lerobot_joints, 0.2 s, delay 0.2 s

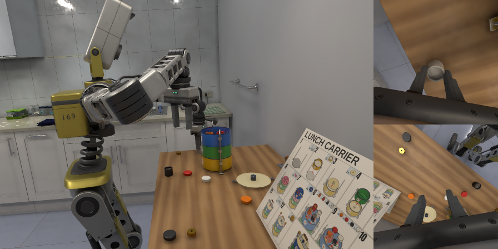R joints 111 73 -84 127 -69 106 21, 310 -280 276, 0 0 -100, -59 80 0, 43. L joints 78 36 -94 86 81 -78 9, 491 174 37, 0 0 -100, -67 -74 0, 35. Torso joints 454. Base. Camera 138 -1103 481, 21 95 -24, 97 -23 -6
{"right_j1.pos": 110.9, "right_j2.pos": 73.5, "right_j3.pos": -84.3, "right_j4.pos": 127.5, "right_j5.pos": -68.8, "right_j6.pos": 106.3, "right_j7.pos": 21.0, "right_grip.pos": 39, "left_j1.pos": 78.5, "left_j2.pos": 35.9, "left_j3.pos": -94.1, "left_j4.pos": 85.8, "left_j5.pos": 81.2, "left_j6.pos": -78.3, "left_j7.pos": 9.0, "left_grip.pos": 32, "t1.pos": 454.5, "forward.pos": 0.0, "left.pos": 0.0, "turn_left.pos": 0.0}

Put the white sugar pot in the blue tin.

{"right_j1.pos": 110.9, "right_j2.pos": 73.5, "right_j3.pos": -84.3, "right_j4.pos": 127.5, "right_j5.pos": -68.8, "right_j6.pos": 106.3, "right_j7.pos": 21.0, "right_grip.pos": 39, "left_j1.pos": 80.2, "left_j2.pos": 36.6, "left_j3.pos": -93.1, "left_j4.pos": 87.2, "left_j5.pos": 82.4, "left_j6.pos": -80.6, "left_j7.pos": 9.1, "left_grip.pos": 22, "t1.pos": 454.5, "forward.pos": 0.0, "left.pos": 0.0, "turn_left.pos": 0.0}
